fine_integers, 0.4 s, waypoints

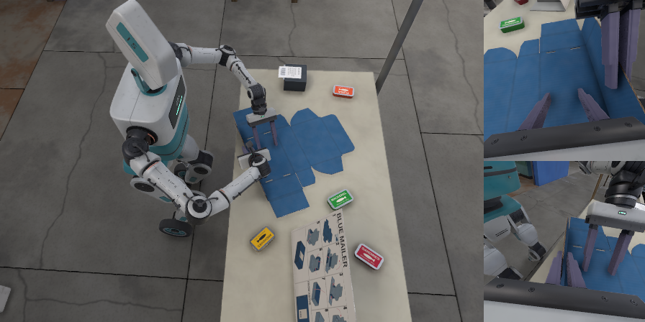R 409 -8 862, -34 68 -65, 89 46 2, 12. L 501 48 820, 28 -53 -80, -89 -46 0, 69. Base. Camera 552 -804 2208, -10 47 -87, 99 15 -3
40946,-759,86196,-12029,-20128,-5841,1245,50089,4776,81953,23140,-14065,7721,6924,0,0,0

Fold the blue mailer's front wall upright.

40967,-808,86156,-12110,-19964,-5640,42,49794,4629,80872,23223,-14142,7537,7012,-9,-8,-5
